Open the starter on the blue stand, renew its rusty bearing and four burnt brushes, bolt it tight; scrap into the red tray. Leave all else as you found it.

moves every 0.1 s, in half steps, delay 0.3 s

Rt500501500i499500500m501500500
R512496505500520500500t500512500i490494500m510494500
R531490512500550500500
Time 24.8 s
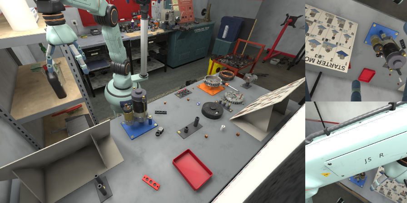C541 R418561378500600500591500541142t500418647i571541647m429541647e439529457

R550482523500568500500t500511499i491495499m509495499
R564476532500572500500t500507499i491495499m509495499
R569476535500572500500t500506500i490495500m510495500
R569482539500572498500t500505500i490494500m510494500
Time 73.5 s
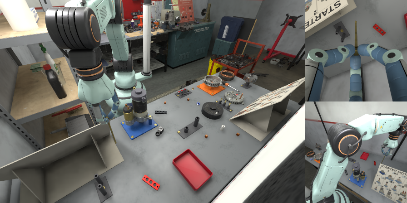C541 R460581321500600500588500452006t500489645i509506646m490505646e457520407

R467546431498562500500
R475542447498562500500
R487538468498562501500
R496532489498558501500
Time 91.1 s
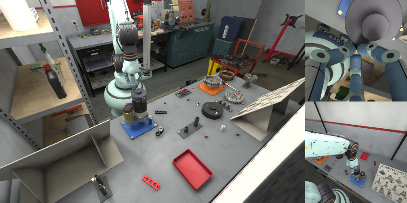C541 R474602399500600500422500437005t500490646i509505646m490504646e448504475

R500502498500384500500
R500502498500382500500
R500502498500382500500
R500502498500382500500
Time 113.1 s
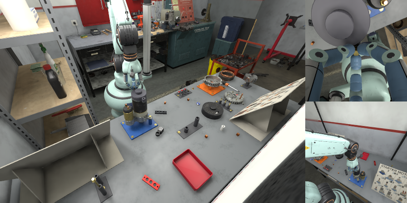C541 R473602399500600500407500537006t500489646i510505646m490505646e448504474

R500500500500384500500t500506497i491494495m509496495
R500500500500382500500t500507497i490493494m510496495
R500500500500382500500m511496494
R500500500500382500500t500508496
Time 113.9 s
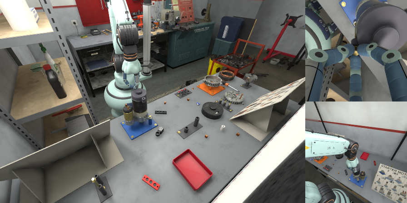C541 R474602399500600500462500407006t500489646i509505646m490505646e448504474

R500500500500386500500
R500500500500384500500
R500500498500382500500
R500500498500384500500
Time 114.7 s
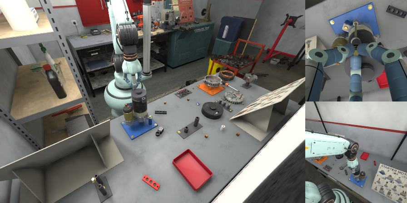C541 R473602399500600500598500481006t500489646i510505646m490505646e448504475

R500500498500392500500
R500498498500432500500
R500498500500476500500
R500496500
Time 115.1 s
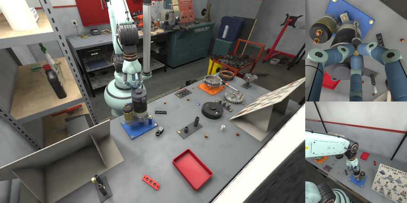C541 R473602399500600500577500564006t500489646i510505646m490505646e448504475

R500494500
R500494500
R500492500
R500488500
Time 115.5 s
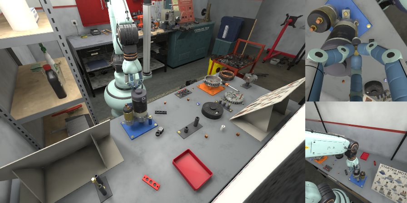C541 R473601399500600500563500578006t500489646i510504646m491506646e448504475

R500486500
R500492500i489494494m509494495
hold
hold
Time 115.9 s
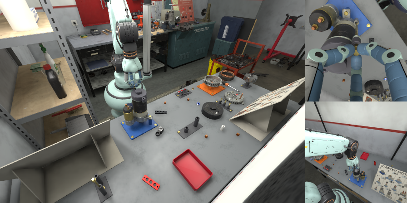C541 R473599399500600500563500578006t500489646i510504646m491506646e448504475

R500476500
R500452500
R500430500
R500414500
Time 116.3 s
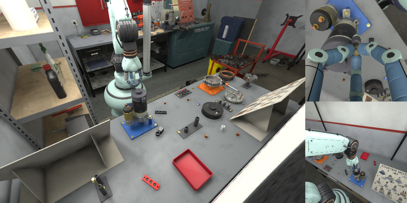C541 R473598399500600500563500578006t500489646i510505646m490506646e448504476

R500402500
R500398498
R503402486
R505410470502504500500
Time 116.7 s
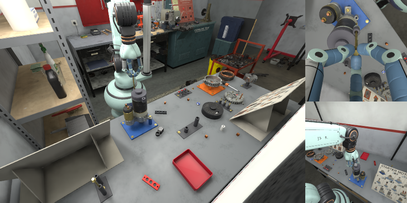C541 R473581399500600500563500578006t500489646i510505646m490506646e446505480

R508436438502524500500
R513466409500546500500
R512488394500556500500
R509498391500558500500
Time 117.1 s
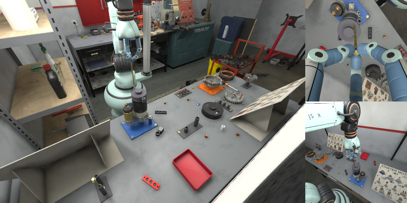C541 R474560395500600500566500575006t500489646i510505646m490506646e447505479

R501512398500556500500i488495494m509494495
R494524400498556500500
R488536403498556500500
R483544406498556500500
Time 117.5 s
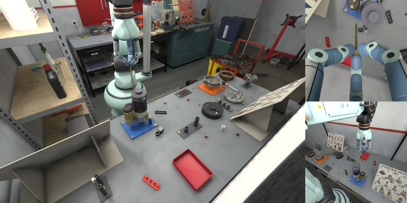C541 R476557372500600501590500543006t500489646i510505646m490506646e454503458

R478548407498558501500
R472548407498558501500
R467548412498556500500
R461548413498556500500
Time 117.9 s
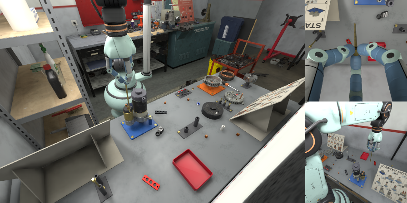C541 R473565351500600501600500501006t500489646i509505646m490505646e458506439

R456546416500556500500
R451548419500556502500
R446548424498556501500
R441548427498556500500
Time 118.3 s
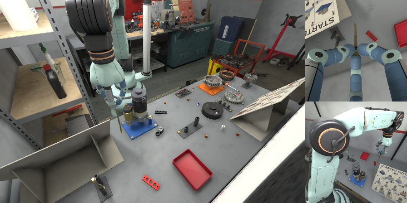C541 R465576332500600501591500459006t500489646i509505646m490505646e458512420

R438546430498556500500
R437550434498556501500
R446550442498556501500
R459544456500556500500i490493494
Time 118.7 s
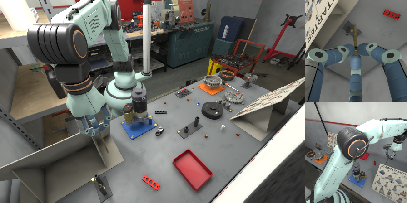C541 R453586315500600501565500424006t500489646i509505646m490505646e455522403

R477540476500556500500t500506497i491494495m508496496
R490534491498552501500i492495496m507496497
R498518500498532501500i491495495m508496496
R502504500t500507497m509495495
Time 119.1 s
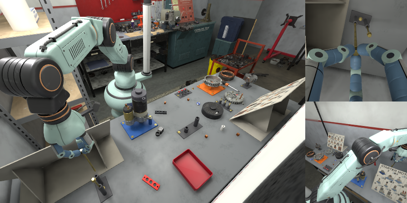C541 R442597304500600501527501404006t500489646i509505646m490505646e449534391

Ri490494494
R500500500
hold
R502506499
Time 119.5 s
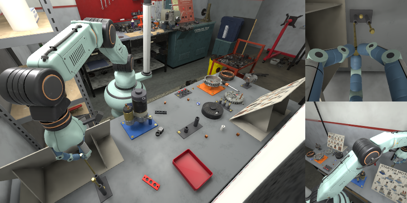C541 R441600303500600500508500400006t500489646i510505647m490506646e449535390

R505510495
R503512497
R500512498
R500510500
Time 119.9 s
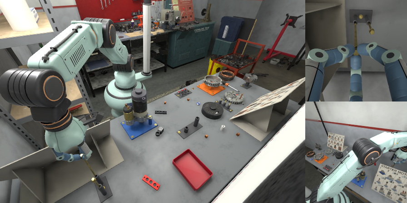C541 R442601303500600500508500400006t500489646i510505647m490506646e449535390

R500510502
hold
Rt500508496i489494494
R500508498
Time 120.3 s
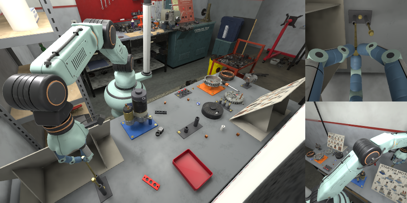C541 R442603303500600500508500400006t500489646i510505646m490505646e449536389

hold
R500506500m509494495
R500500500
R500494500
R500490500
R500486500
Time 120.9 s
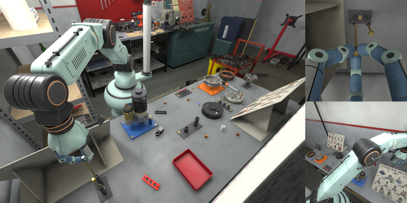C541 R442603303500600500508500400006t500489646i509505646m490505646e449536389

R500490500
hold
hold
R498504501
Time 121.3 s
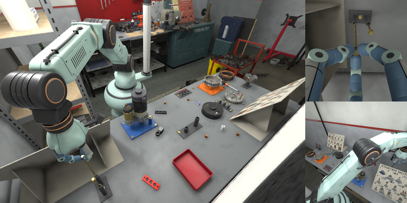C541 R442601303500600500508500400006t500489646i509505646m490505646e449536389

R497508503
R499514504
R500516502
R500512500
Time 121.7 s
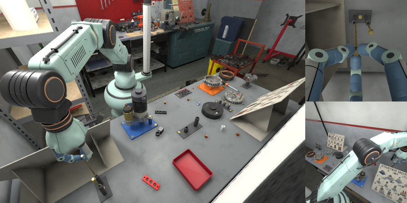C541 R442601303500600500508500400006t500489646i509505646m490505646e449536389

hold
hold
hold
R500516502
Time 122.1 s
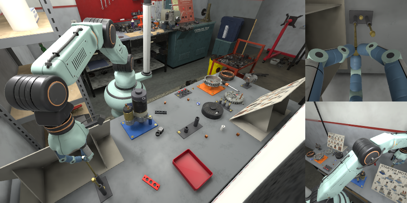C541 R442604303500600500508500400006t500489646i509505646m490505646e449535390

R498536501
R498554501
R498560501
R498558501
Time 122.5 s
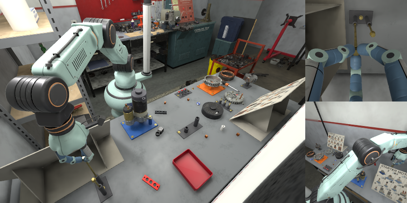C541 R442605303500600500508500400006t500489646i509505646m490505646e449535390

R500550502
R500540502
R500528500
hold
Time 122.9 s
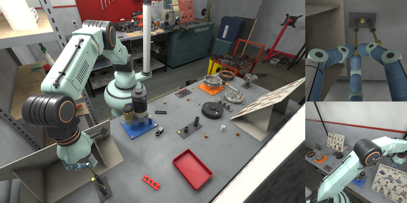C541 R441618304500600500508500400006t500489646i509505646m490505646e449537388

R500502500
hold
hold
Rt500504498i495497497m505497497
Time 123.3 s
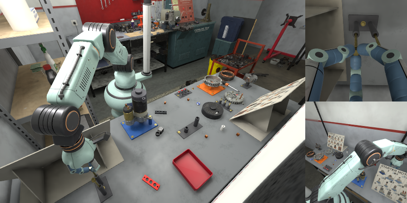C541 R441624304500600500508500400006t500489646i509505646m490505646e449538387

R500498500t500501500i499500500m501500500
Rt500498500i502501500m498501500
R500494500t500496500i503502500m496502500
R500478500t500489500i510506500m491505500
R500462500t500478500i519511499m482511500
R500444500t500482500i517510500m484509500
R501432502i511507500
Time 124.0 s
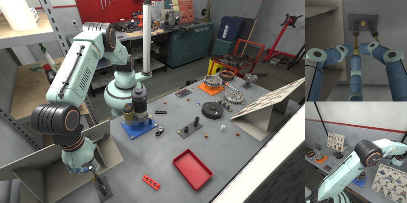C541 R441623304500600500508500400012t500486646i512506647m487507646e449538387

R507424514t500497500
R514424530
R520430546
R524440555502496500500
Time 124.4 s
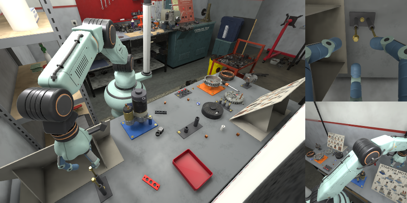C541 R441610304500600500508500400050t500467646i529516647m471516646e449535389

R528450564502472500500
R531460569500446498500
R534474574500434498500
R534488576502432500500
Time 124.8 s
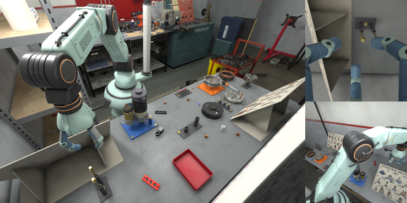C541 R446596315500600500512500401052t500466646i529517647m470517646e451526399

R535494578502432500500
R535496578502434500500
R535496578502434500500
R533494578500432500500
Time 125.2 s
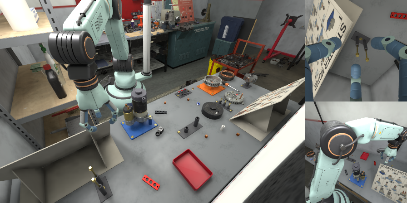C541 R454591331500600500558500419052t500466646i529517647m470517646e455515415

R535494580502432500500
R535494580502432500500
R535496578502432499500
R535496578502438499500
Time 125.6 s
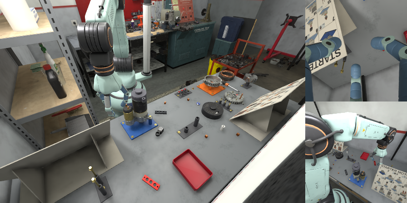C541 R461590348500600499591500458052t500466646i529517647m470517646e457508431

R535496578502462500500
R535494578
R535496578500498498500
R534498576
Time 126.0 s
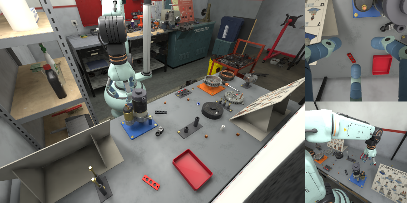C541 R469589366500600500600500504052t500466646i529517647m470517646e457504447

R531504569
R526510557
R515520534
R507526514
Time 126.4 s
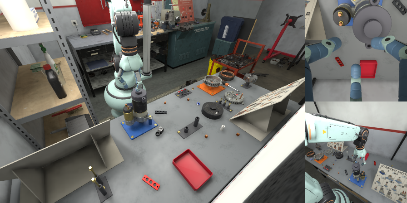C541 R477588383500600499600500507052t500466646i529517647m470517646e453503462

R501518502
hold
hold
hold
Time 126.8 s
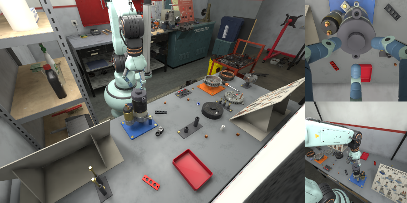C541 R480593389500600500600500507052t500466646i529517647m470517646e450503467

R502510499
R502522499
R500530500502502500500
R500530500
R502524500
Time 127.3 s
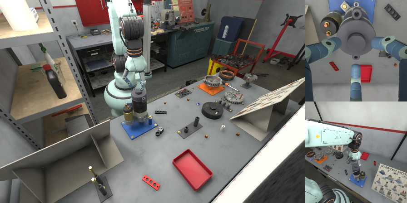C541 R480594389500600500600500507052t500466646i529517647m470517646e451503466

R502516500
R500508500
hold
hold
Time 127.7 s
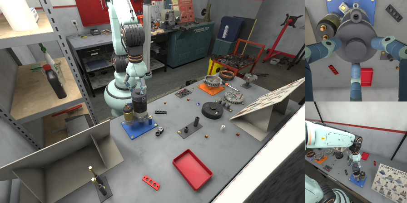C541 R480600389500600501600500506052t500466646i529517647m470517646e452503463

Rt500504500i496497500m504498500
hold
Rt500504500i496497500
Rt500504500i495498500m504498500
Rt500504500i495498500m504498500
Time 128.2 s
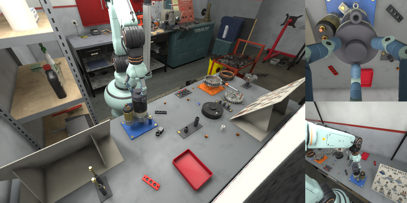C541 R480601389500600501600500506051t500467646i529517647m471516646e452503463

Rt500504500i495498500
Rt500504500i496497500m504498500
Rt500504500i496497500m504498500
Rt500499500i500499500
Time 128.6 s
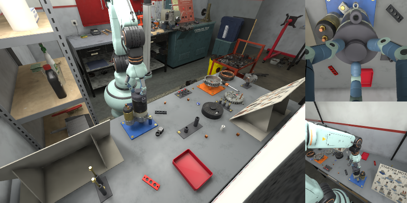C541 R480601389500600501600500506039t500473646i523514647m476514646e452503463

Rt500499500m504498500
Rt500504499i494496498m504498499
R500502500t500511496i486492493m511494494
Rt500513495i483490492m514492493
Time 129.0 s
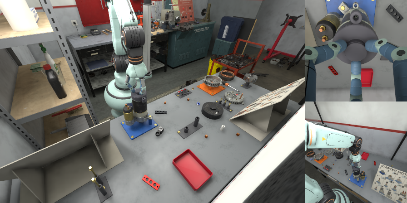C541 R480601389500600501600500506034t500474647i521512647m479512647e452503463

hold
R500500500i485491493
R500496500
R500490500
R500484500
R500480500
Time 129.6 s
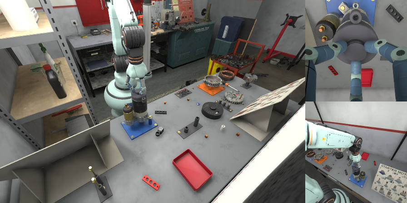C541 R480601389500600501600500506030t500476646i519512646m481511646e452503463

R500474500
R500468500t500513495i484489492m515492493
R500464500t500515494i482488490m517491491
R500462500t500517493i480487489m519490490
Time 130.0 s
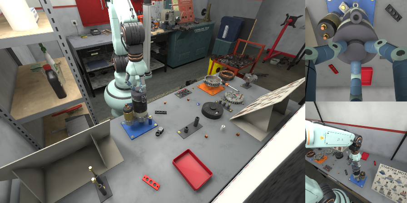C541 R480597389500600501600500506030t500476646i519512646m481511646e451503464

R500476500
Rt500516493
hold
hold
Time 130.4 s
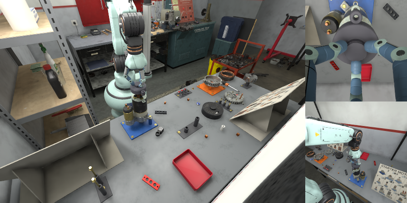C541 R480590389500600500600500506029t500476646i519512646m481511646e450503466

R510484502
R523472505
R549482509498500500500
R575498513
R591508517500500500500
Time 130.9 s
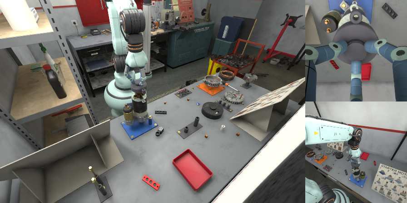C541 R482587389500600501600500506029t500477646i519512646m482511646e450503467

R596516518
R590534519
R578550516
R571564514
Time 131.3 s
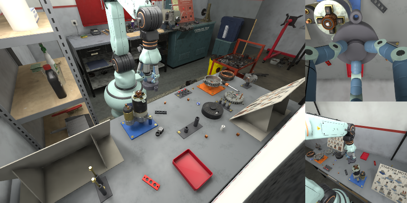C541 R498587392499600500600501505029t500477646i519512646m482511646e450503462

R565574513
R563580512
R561580512
R561584512
